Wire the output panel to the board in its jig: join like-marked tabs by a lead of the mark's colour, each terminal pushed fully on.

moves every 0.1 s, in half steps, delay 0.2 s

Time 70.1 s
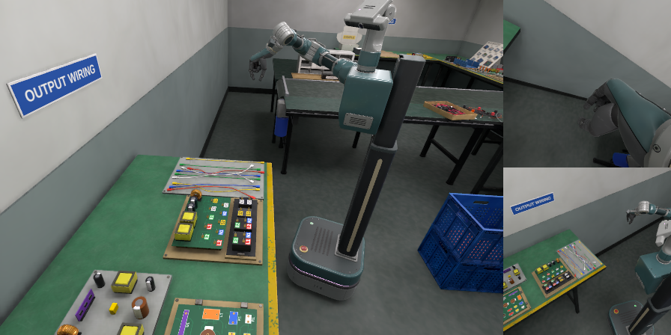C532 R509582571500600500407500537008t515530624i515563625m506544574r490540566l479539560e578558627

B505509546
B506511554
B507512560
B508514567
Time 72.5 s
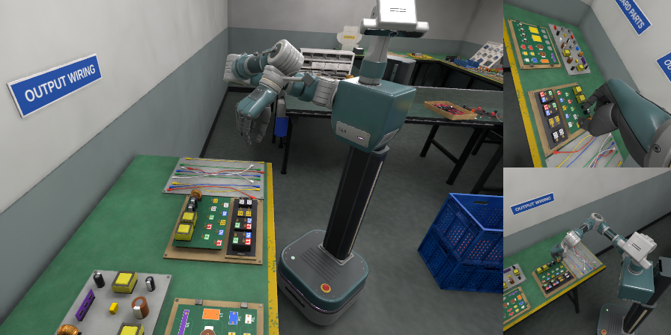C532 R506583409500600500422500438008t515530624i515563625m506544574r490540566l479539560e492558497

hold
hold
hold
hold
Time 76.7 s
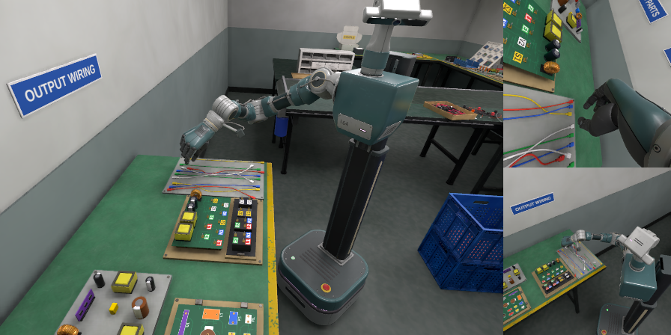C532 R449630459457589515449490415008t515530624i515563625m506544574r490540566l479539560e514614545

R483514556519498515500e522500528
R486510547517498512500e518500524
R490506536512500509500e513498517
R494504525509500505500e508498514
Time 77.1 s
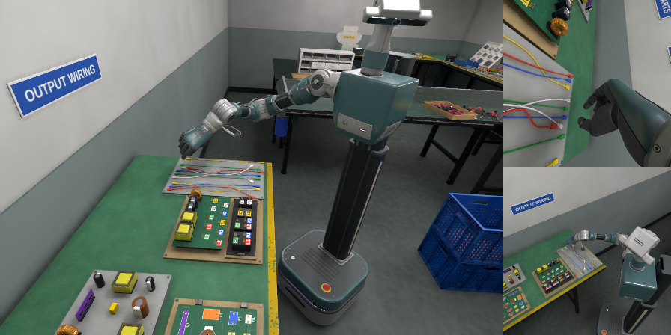C532 R444633473447581526452497413008t515530624i515563625m506544574r490540566l479539560e519614552

R498500514506500505500e505498509
R502500506e502500503
hold
hold
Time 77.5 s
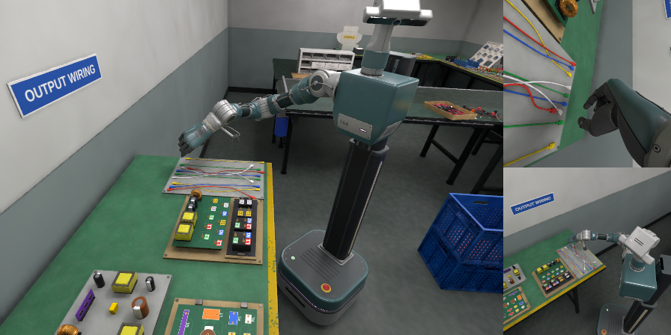C532 R442634478443576531452500412008t515530624i515563625m506544574r490540566l479539560e520614554

R502510499t500503500i500498500
R502522499t500505500i500495500
R502528499t500505500
R502528499t500505500i501495500
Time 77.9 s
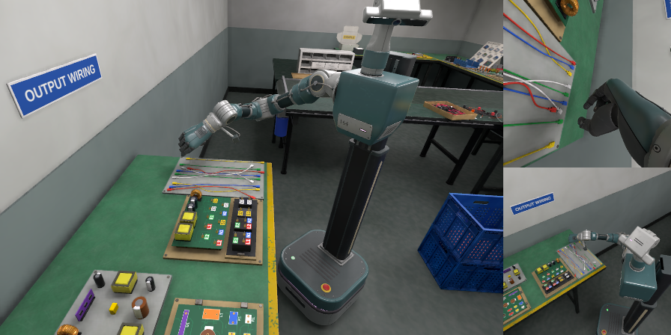C532 R442636478444577531452500412006t515531624i515562626m506544574r490540566l479539560e521615553

R504528499t500504499i501495499
R503528500t501512496i502488496m500500497r500500498l500500498
R500526500t500502499i500498499m500499500r499500500l501500500
R502526499t501506498i501495498m500500499r500500498l500500499
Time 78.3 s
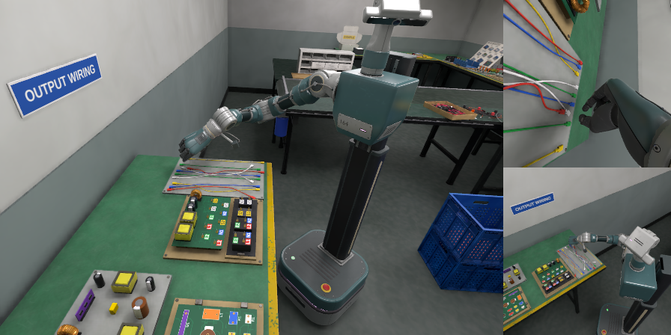C532 R442642478444577531452500412000t515538624i516555625m506544574r490540566l479539560e523618553

R503516498t500500501i500500501m500500497r500500497l501500497
Rt500503499i500497499m500500497l500500497
Rt500501500i500499500m500500497r500500497
Rt500497501i500503501m500500502r500500502l500500502
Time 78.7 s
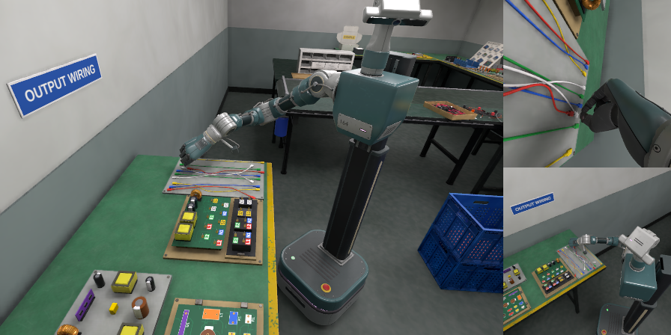C532 R442647478444576531452500412000t515540623i517553625m506544571r490540563l479539557e524619553

Rr500500502l500500502
Rt500498501
R501496502m500500502r500500502l500500502
Rm500500502
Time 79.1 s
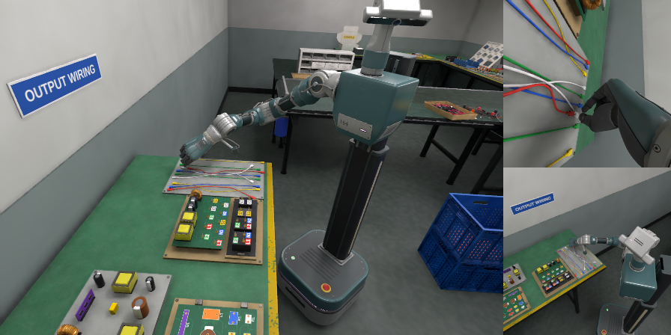C532 R442647478444577531452500412000t515538624i517556626m506543572r490540564l478539558e524619553

hold
R502498499
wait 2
R508502501509488495500
R514504502517478489500
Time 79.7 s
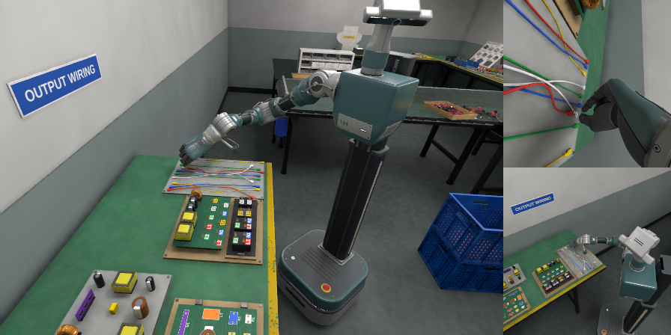C532 R441646478444576531452500412000t515538625i517556626m506543574r490540566l478539560e523619553

R514504502521474488500
R516504501521474488500
R516504501521476488500
R516502501521476488500
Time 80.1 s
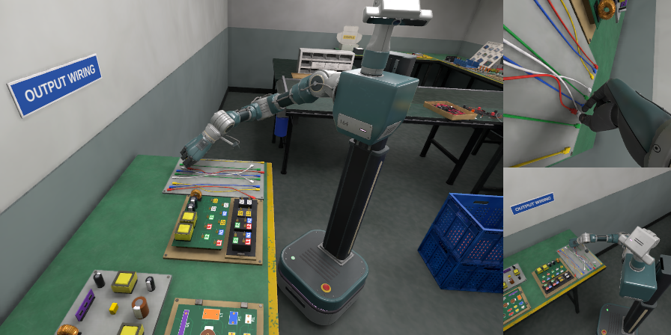C532 R444648478444576532468516407000t515538625i517556626m506543574r490540566l478539560e519612555

R517504502521474488500
R514504502520476490500
R510508500512486493500
R506510501503494498500
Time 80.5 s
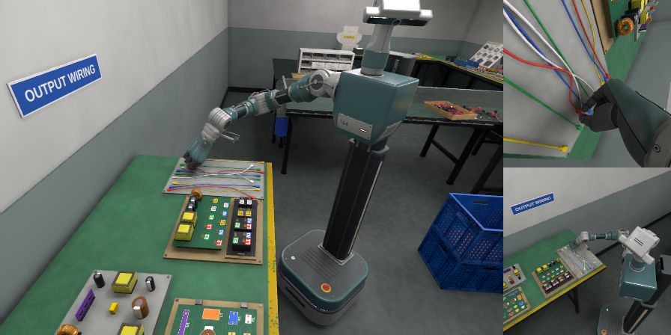C532 R447649479444576534488533406000t515538625i517556626m506543574r490540566l478539560e516607555

R505508506
R504502512
R505500519i499500500
R506500524
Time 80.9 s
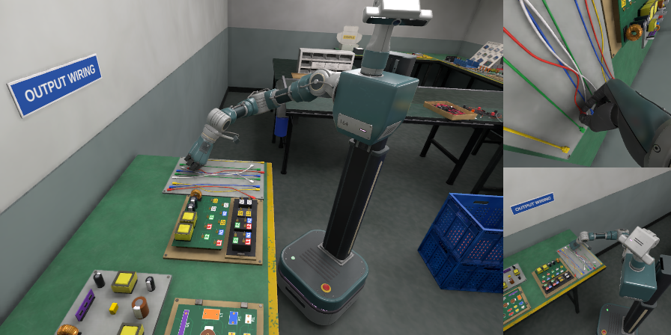C532 R447650480444576534491534407000t515538625i517556626m506543574r490540566l478539560e516607556

R504494515
R502488503498502501500
R495486494491510505500
R490490490483520508500
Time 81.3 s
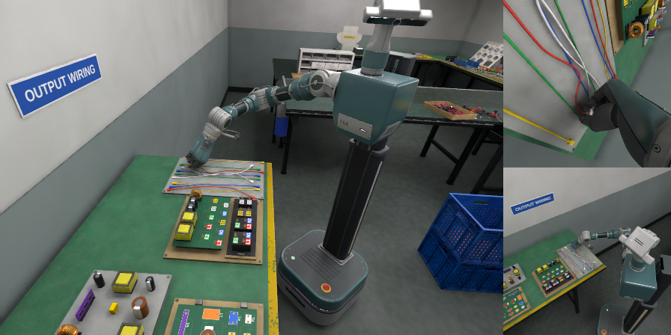C532 R448649483444576533490534406000t515538625i516556626m506543574r490540566l478539560e517604559

R487492487480526510500
R487494487479526512500
R487492487480524513500
R489492489480524513500
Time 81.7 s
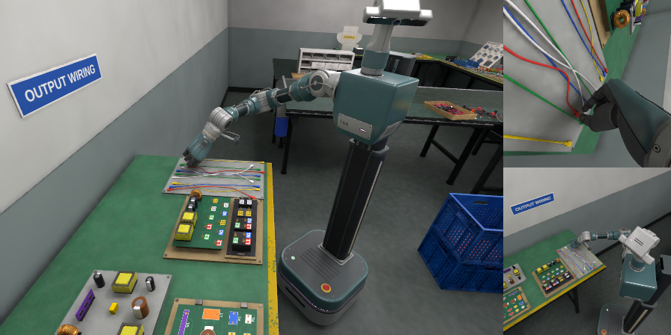C532 R445648481445577532472519406000t515538625i516556626m506543574r490540566l478539560e519608557

R487492487479526512500
R489494489480524510500
R492496493488514507500
hold
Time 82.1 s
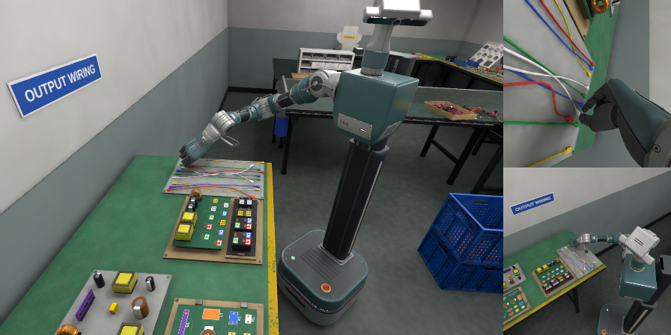C532 R441647478444577531454503411000t515538625i516556626m506543574r490540566l478539560e522616554

hold
R503498500501500502500
hold
hold
hold
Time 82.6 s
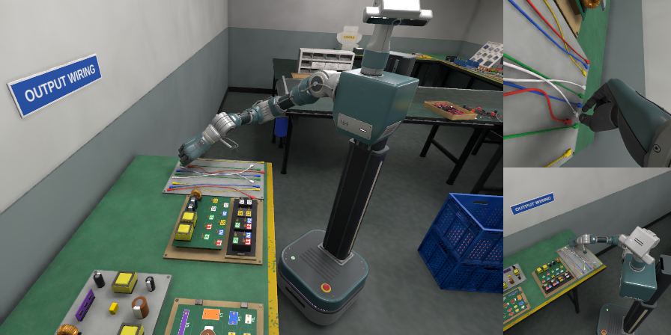C532 R441647478443577531453500412000t515538625i516556626m506543574r490540566l478539560e523617553

hold
R504510499
R504522499
R498524501500498500500
R491516502500494500500
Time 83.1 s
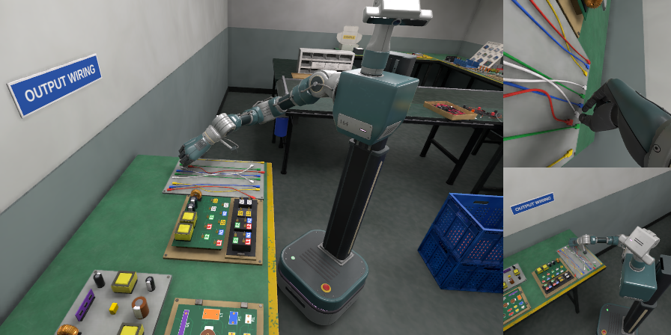C532 R441649478443577531453500412000t515538625i516556626m506543574r490540566l478539560e523618553

R482508503500488500500
R476500506498486501500
R473498508498484501500
R475500507500484500500
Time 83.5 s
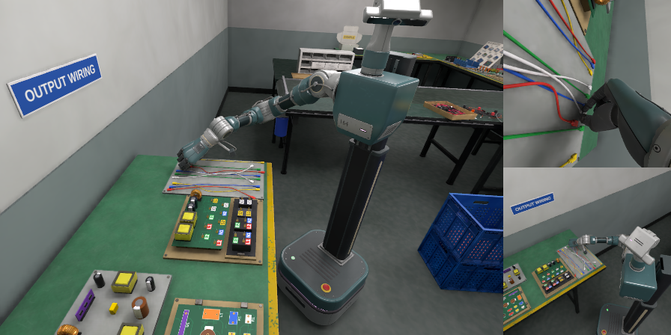C532 R437651479441577526459500409000t515538625i516556626m506543574r490540566l478539560e522616555

R475500507500484500500
R475500507500484500500
R473500508500486500500
R475500507500486500500
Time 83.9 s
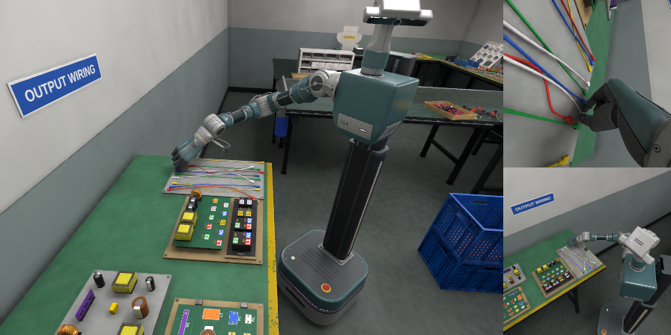C532 R431651480439577519470500404000t515538625i516556626m506543574r490540566l478539560e519610556

R485500504
hold
R503496500
hold
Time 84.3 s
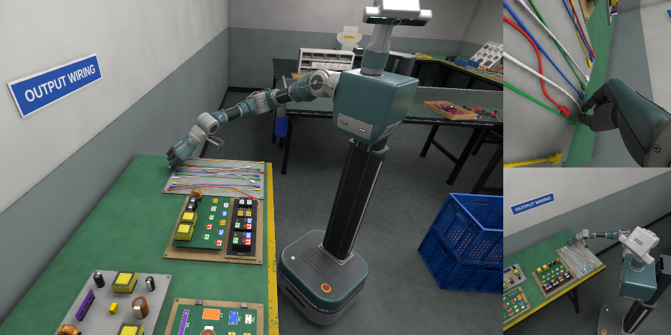C532 R427652481438577515476500403000t515538625i516556626m506543574r490540566l478539560e517607557

hold
Rt500496500i500504500
Rt500492500i499508500
hold
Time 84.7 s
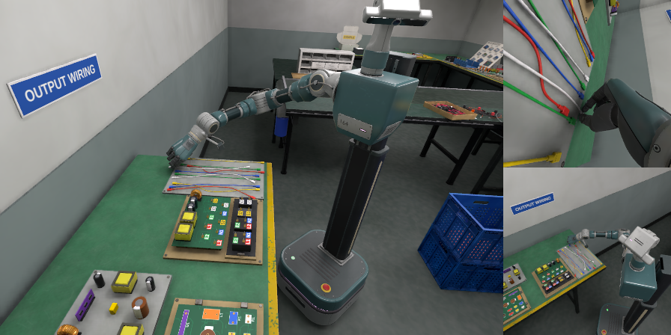C532 R427651481438577515476500403000t515537625i516556626m506543574r490540566l478539560e517607557

hold
hold
hold
hold
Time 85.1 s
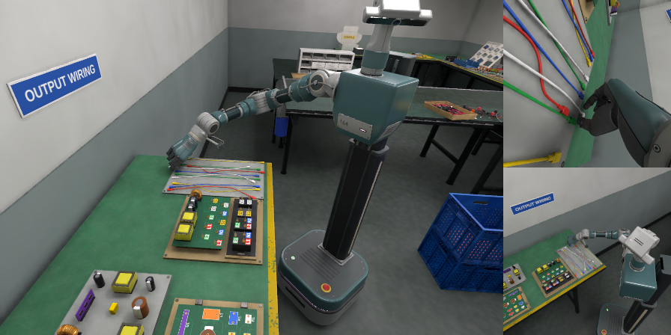C532 R427651481438577515476500403008t515530625i515563626m506544574r490540566l478539560e517607557

hold
hold
hold
R498500501496492501500
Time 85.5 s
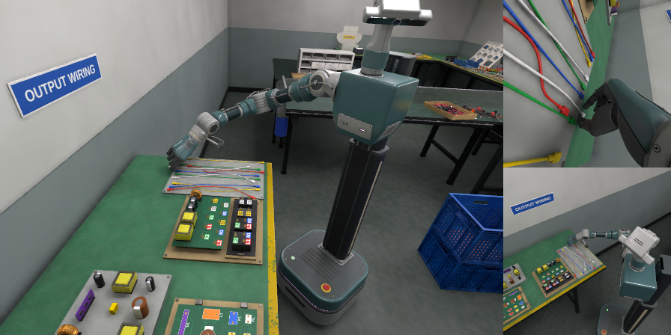C532 R427651481438577515476500403008t515530625i515563626m506544574r490540566l478539560e517607557

R495504504494484502500
R493506508494484502500
R495506506494486502500
R500504503
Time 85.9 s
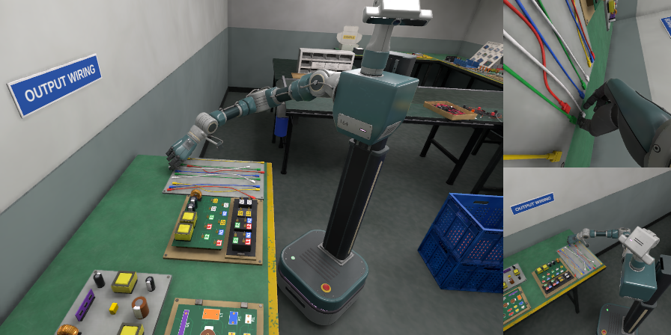C532 R426652481436577507485497401008t515530625i515563626m506544574r490540566l478539560e517604558

hold
hold
hold
hold
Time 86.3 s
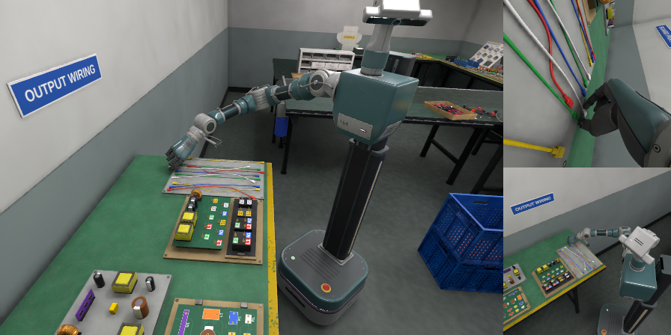C532 R425653482436576504488495401009t515530625i515563626m506544574r490540566l478539560e517603559

hold
R504500499
hold
hold
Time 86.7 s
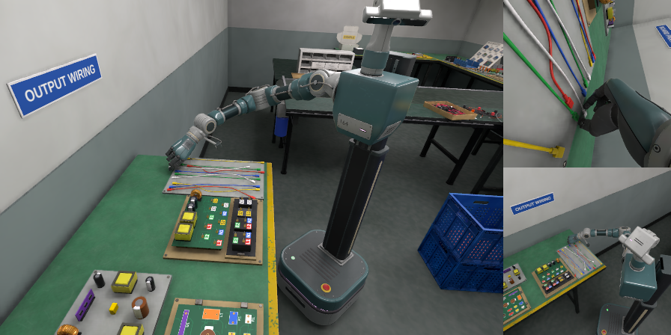C532 R425653482436576504488495401009t514530625i515563626m506544574r490540566l478539560e517603559

R504498499t502500500
Rt501504500i500496500
Rt501506500i500494500
R503498498t501506500i501494500
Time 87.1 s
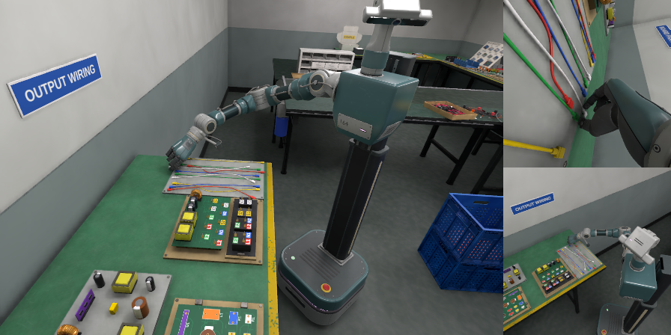C532 R426653482436576504488495401006t514531625i515562626m506544574r490540566l478539560e517603559

Rt501506500i501494500
Rt501502500
Rt501505498i501494498m500500499l501500499
Rt502509497i502490496m500500497r500500497l501500497
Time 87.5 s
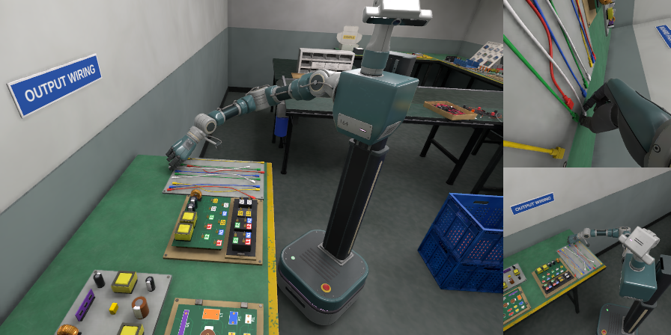C532 R426653481436576504488495401001t514535625i516558627m506544574r490540566l478539560e517603559

Rt501508497i501493497
Rt501505498i500497498m500500497r500500497l500500497
Rm500500497r500500497l500500498
Rt501504499i500496499m500500497r500501498l500501498
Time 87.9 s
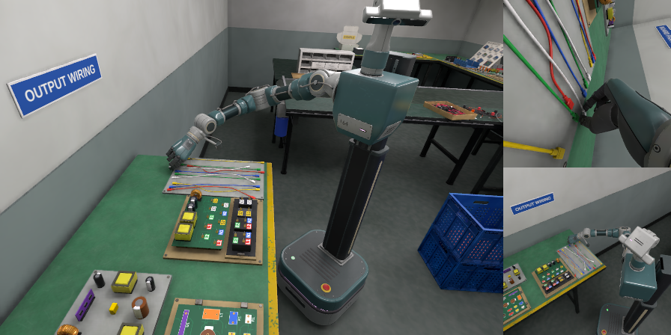C532 R426653481436576504488495401000t514535624i516557625m506544571r490540563l479539557e517603559

Rm500500497
hold
hold
hold
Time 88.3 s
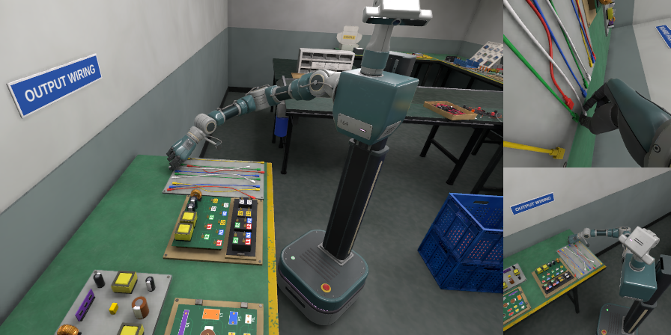C532 R426653481436576504488495401000t515535624i516557626m506544568r490540561l479540555e517603559

hold
R503490500503496500500
R504480499506492498500t501506499i501494498r499501499
R516456495508488494500m500500499l500500499
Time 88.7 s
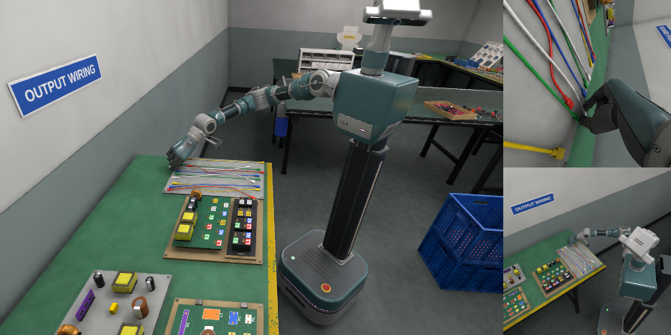C532 R426653481436576504489496401000t515535624i516557626m506544568r490540561l479540555e516603559

R530434490507488489500t501507498i501493498r500501498
R542414485503490485500t501508498i501493498m500500498r500501498l500501498
R551404481501492479500t501507498
R554402478501492479500t501508497i501492497r500501499
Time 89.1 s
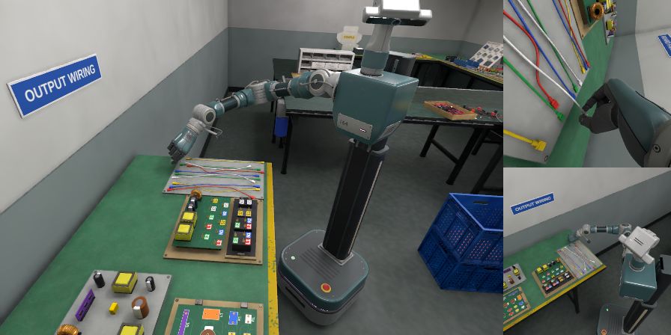C532 R431640479441581502497500400000t515535624i516557626m506544567r490542559l478540554e514594561

R554400478501492479500t502510497i502490496m500501498r500501498l500500499
R555402480502494476500t502511497i502489496
R555400480502494476500t502513496i502488496m500501498l500501499
R554402478500494477500t502514495i502487495
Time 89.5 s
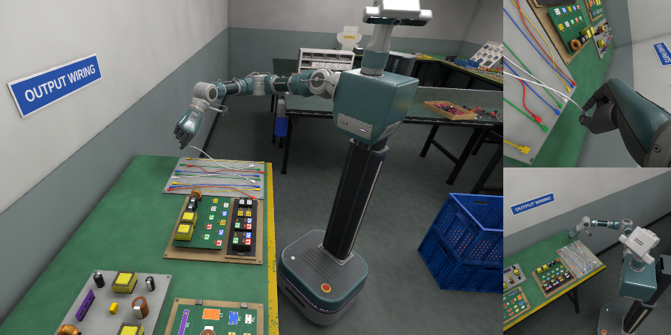C532 R443620475455589500502502400000t515535624i516556625m506545564r490543557l478541552e512587561

R553402477501492479500t502514495i502486495m500500499
R554402478501492479500r500500499
R556402477501494479500
R556404477501494479500l500500499
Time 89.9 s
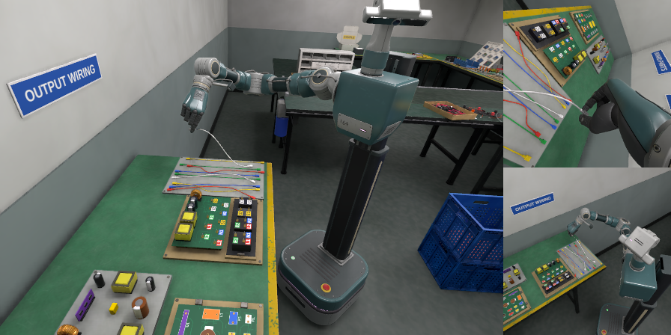C532 R455599471470595499508501400000t515536624i516557626m506545563r490543556l478542551e507586555

R560408476501496479500
R568414473501498482500
R571426471502498486500t501509497i502490496m500500499
R547456479501498492500t501505499i501493498
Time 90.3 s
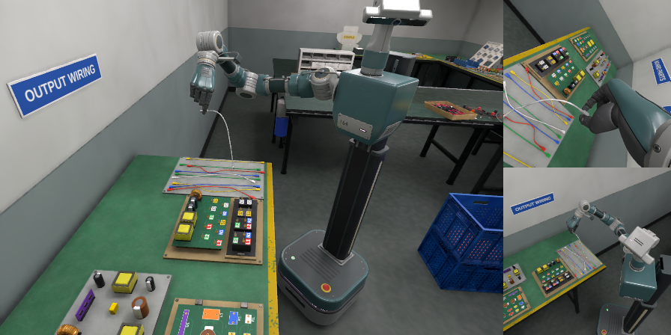C532 R468580465484599498511500401000t515536624i516557626m506545563r490543556l478542551e499584544

R518484491m500499501r500500501l501499501
Rt501506498
R501500502t501507498m500499502r500500502l501499502
hold
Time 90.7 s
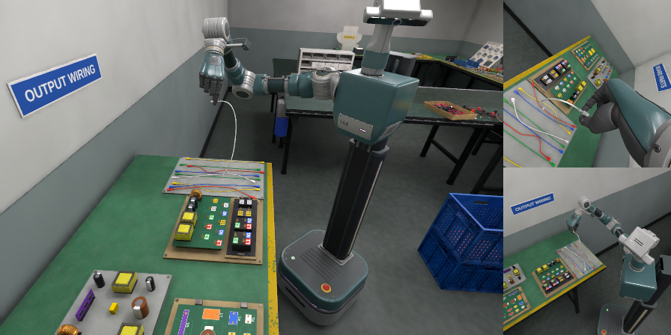C532 R473574463488599499512500401000t515535624i516556626m506544564r490543557l478541551e497582539

hold
hold
hold
R539478482500504497500
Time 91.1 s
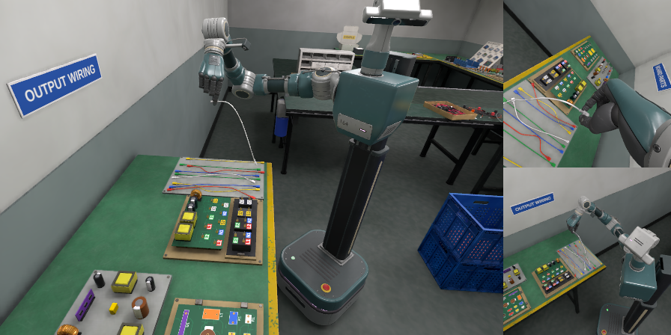C532 R473574463488599499512500401000t515535624i516557626m507544565r490543558l478541553e497582539

R579458464501506494500
R600456453500508497500
R600466450500508500500e486474473
R600476450500510503500t501508498i502492497e488466474
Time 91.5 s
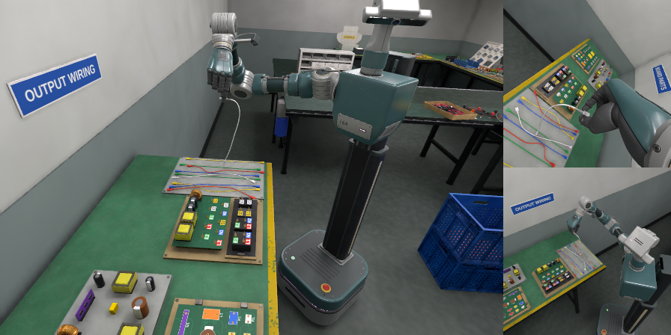C532 R486568457490599499508500400000t515535624i516557626m507544565r490543558l478541553e495580533

R600480450500512503500t501510497i502490496m500501499r500500499l500501499e485468458
R597484443498510501500t501508498i501492497e484472437
R593486433498508501500t501510497i501491497r499500498e486458433
R584490422500508500500t501508498i501493498m500500499l500500499
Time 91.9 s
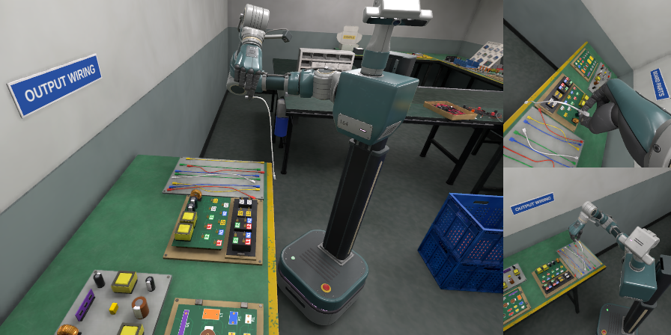C532 R507564446488599500500500400000t515535624i516556625m507545564r490542557l478542552e491573523

R576496416500506497500e493466409
R563512408499504496500t501507498i501493498m500499500r500500501l501500500
R551528410498504494500t501506498m500500501
R537554421497504492500t501508498i501491497
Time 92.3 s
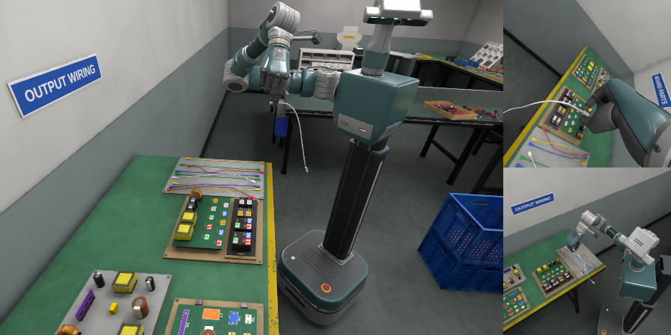C532 R522564428489599501496501400000t515536624i516557626m507545563r490542556l478542551e490565504

R527576436494504492500t501509497i501490496
R517596459494504492500t502511497i502489496m500500499r500501499
R510606480494506492500t502513496i502488495
R502610493494506492500t502514495i502487495l500500499
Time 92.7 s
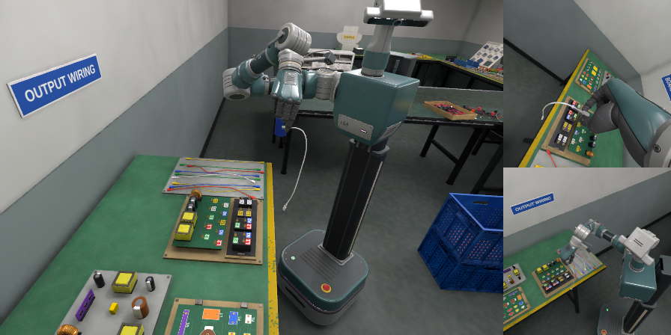C532 R528579413494600499493499400000t515535624i516556625m507545564r490543557l479542552e491574495

R496608498493506491500t501509497i501491497r500500499e511588547
R477604503494506489500t501506498i501494498
R457596503494506489500m500500501r500500501l500500501
R428572505496504488500
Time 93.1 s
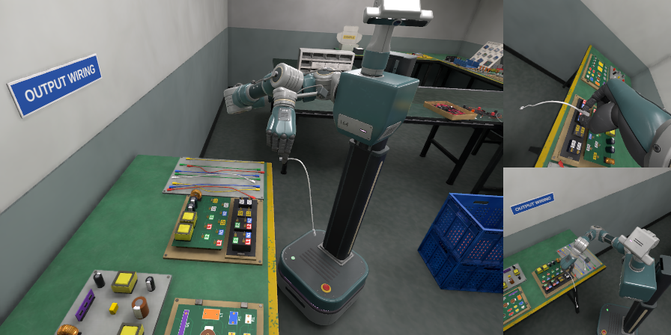C532 R526602412501600495488495401000t515535624i516556625m507545563r490543556l478542551e493591504

R407548504497502487500r500499501
R392522505497502487500t501508498i501493498m500500501l501499501
R390506504499502488500t502509497i502491497
R390506504499502488500t502511497i502490497m500500499r500501499l500500499
